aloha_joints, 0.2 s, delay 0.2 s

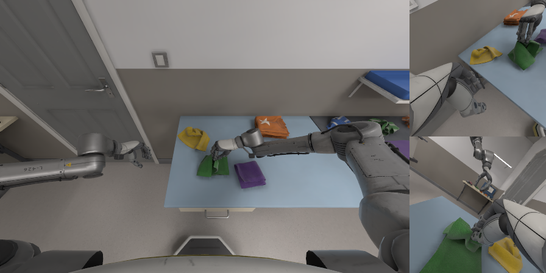R joints 61 48 -103 86 1 31 56, 551 -59 856, -5 40 -91, 0 91 40, 0, tips 17 39 135, 23 52 135, 6 51 134, -11 52 132. L joints 37 84 -71 132 38 -36 63, 485 292 929, -15 -17 -97, -94 33 8, 36, tips 14 -25 134, 25 -77 136, 6 -77 135, -11 -77 132. Torso joints 801. Base. Head 0 48. Camera 134 1 1498, 67 0 -75, 0 -100 0
[0.639, 1.474, -1.247, 2.305, 0.663, -0.625, 1.105, 0.34, 0.014, -0.025, 0.134, 0.025, -0.077, 0.136, 0.006, -0.077, 0.135, -0.011, -0.077, 0.132, 1.071, 0.843, -1.806, 1.498, 0.015, 0.542, 0.974, 0.00, 0.017, 0.039, 0.135, 0.023, 0.052, 0.135, 0.006, 0.051, 0.134, -0.011, 0.052, 0.132, 0.801, 0.000, 0.000, 0.000, -0.001, 0.837]

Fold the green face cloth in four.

[0.639, 1.474, -1.247, 2.305, 0.663, -0.625, 1.105, 0.34, 0.015, -0.025, 0.134, 0.025, -0.077, 0.135, 0.006, -0.077, 0.135, -0.011, -0.077, 0.132, 1.006, 0.848, -1.770, 1.436, 0.035, 0.628, 0.910, 0.00, 0.019, 0.063, 0.126, 0.022, 0.043, 0.130, 0.006, 0.047, 0.132, -0.011, 0.051, 0.132, 0.801, 0.000, 0.000, 0.000, -0.001, 0.837]
